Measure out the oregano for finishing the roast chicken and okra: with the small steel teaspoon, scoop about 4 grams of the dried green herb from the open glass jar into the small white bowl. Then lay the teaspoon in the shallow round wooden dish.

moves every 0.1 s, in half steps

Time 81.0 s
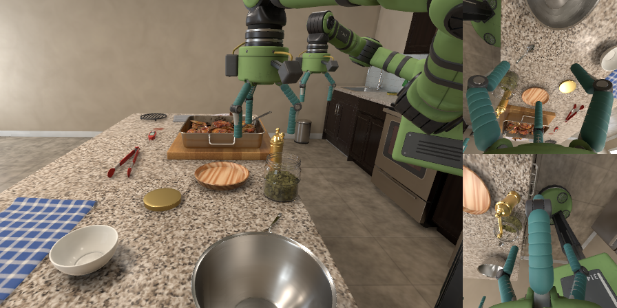C521 R568534461500600500569500572102e624495499 L515534363500600500431500428102e556485307

hold
R500496500 L500496500
R500486500e500486500 L500486500e500486500
R500468500e500468500 L500470500e500468500
R500450500e500450500 L500450500e500450500
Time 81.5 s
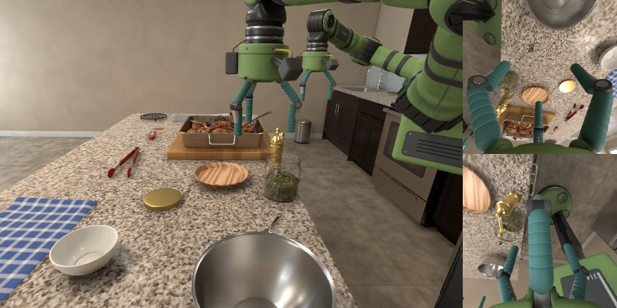C521 R567533461500600500569500572102e624494499 L515532363500600500431500428102e556484307

R500434500e501438498 L500436500e500440500
R500430500e499434497 L500428500e499436502
R500428500e499434497 L500428500e501436503
R500438500e500440500 L500436500e500440500
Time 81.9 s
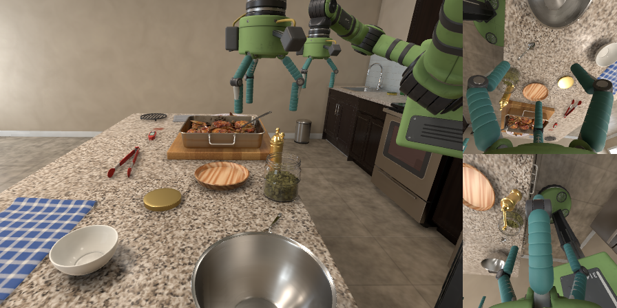C521 R568522461500600500569500572102e624484498 L515522363500600500431500428102e556474307

R500438500e500440500 L500440500e500440500
R500442500e500442500 L500442500e500440500
R500440500e500440500 L500442500e500440500
R500442500e500442500 L500442500e500440500
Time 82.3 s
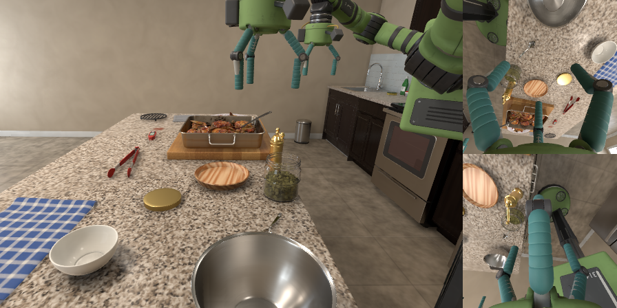C521 R568513461500600500569500572102e624475498 L515513363500600500431500428102e556465307

R500442500e500440500 L500440500e500440500
R500444500e500442500 L500442500e500442500
R500450500e501446503 L500450500e501446498
R500464500e501458503 L500464500e499456497
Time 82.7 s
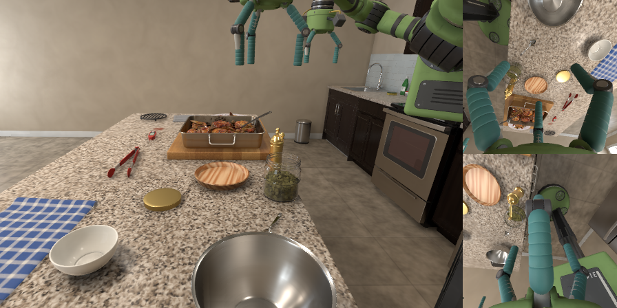C521 R568505461500600500569500572102e624466498 L515505363500600500431500428102e556456307

hold
hold
hold
hold
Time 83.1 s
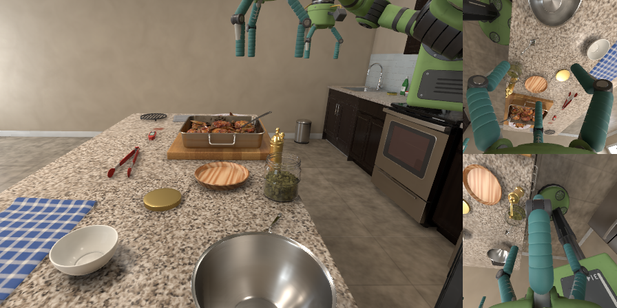C521 R568502461500600500569500572102e624463499 L515502363500600500431500428102e556453307

L499514504500498500460
L495530509500494500460
L491558518500490500460
L486582525500486500460
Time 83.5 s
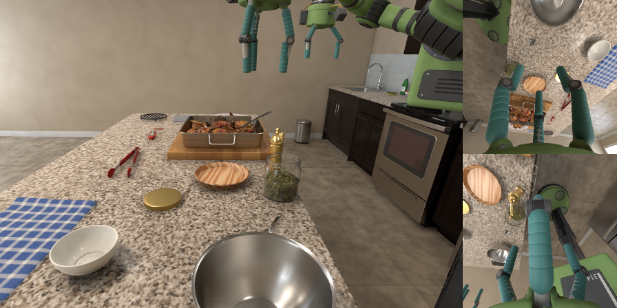C521 R568502461500600500569500572102e624463499 L514506364500600500433500426055e555454307

L485612535500480500470
L484634541500476500500
L492648548500470500500
L502656552500468500500
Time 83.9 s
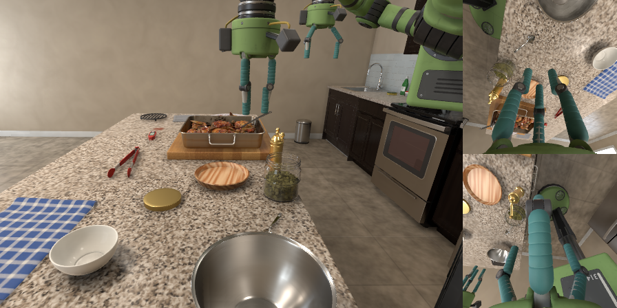C521 R568502461500600500569500572102e624463499 L512523369500600499442500419032e547460310

L517656556502464501500
L530654556502462501500
L549646557502458501500
L560638557502456501500
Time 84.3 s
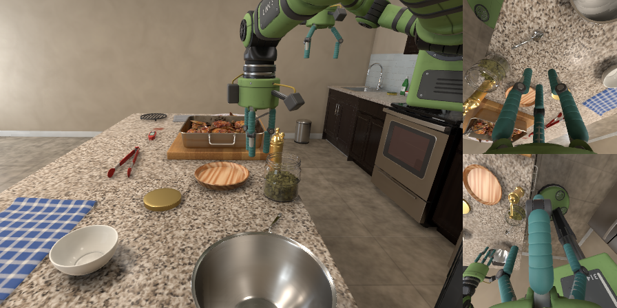C521 R568502461500600500569500572102e624463499 L516550379501600499461500408032e537475314

L571628555502456501500
L577618551501456503500
L577610546501458503500
L570604541499462502500
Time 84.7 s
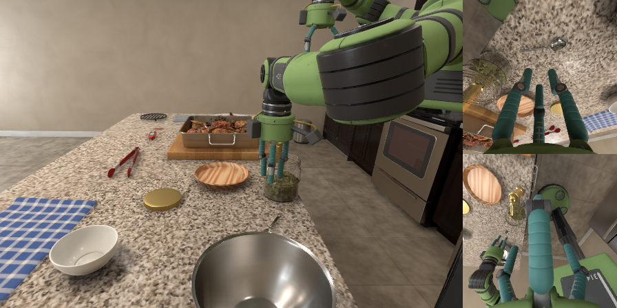C521 R567502461500600500569500572102e624463499 L528569386500600500483500402032e537505317

L557600536500468500500
L542596531500474500500
L528586523500480500500
L517576517500484500500
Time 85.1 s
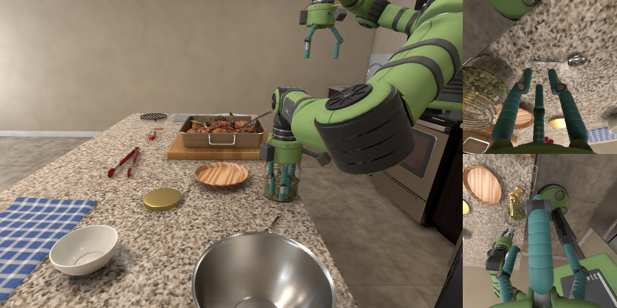C521 R568502461500600500569500572102e624463499 L534583391500600500497500400032e540521321

L510558512500488500500
L507542509
L504524506
L503512503
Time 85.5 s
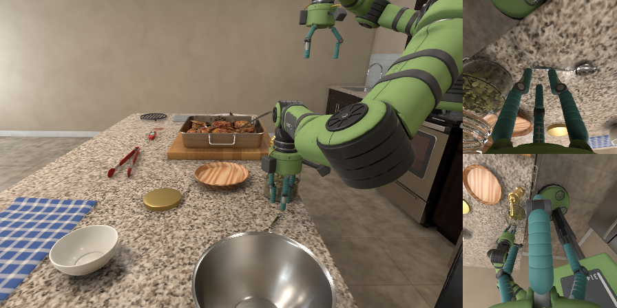C521 R568502461500600500569500572102e624463499 L535589392500600500501500400032e543527323

hold
hold
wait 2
L500504500500498500500
L500508500
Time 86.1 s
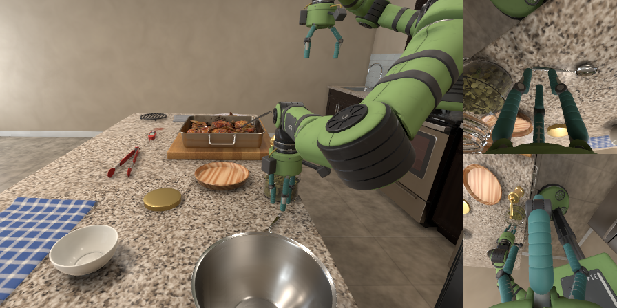C521 R568502461500600500569500572102e624463499 L535590393500600500501500400032e543527323

L498512499
L500514500502498501500
L500514500
L500514500502498501500
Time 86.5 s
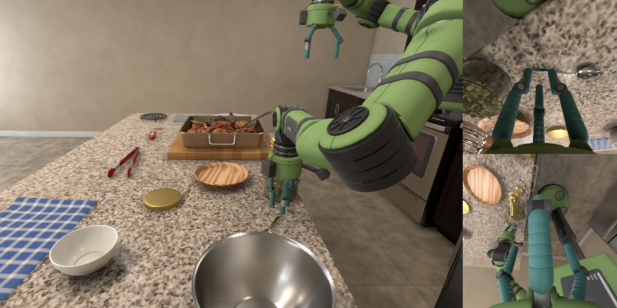C521 R568502461500600500569500572102e624463499 L535592393500600500502500400032e544528323

L500514500500498500500
L500514500
L500514500500498500500
L498514499500498500500
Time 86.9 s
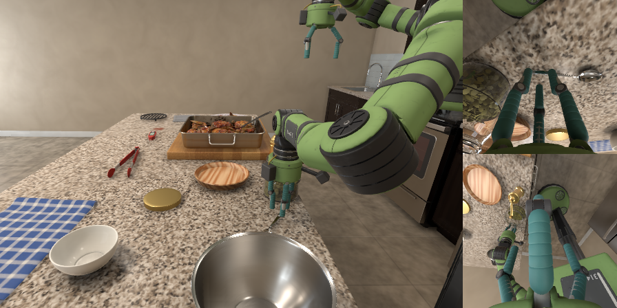C521 R568502461500600500569500572102e624463499 L535594393500600500503500400032e544528324

L498514499500496500500
L500514500
L500514500
L500514500
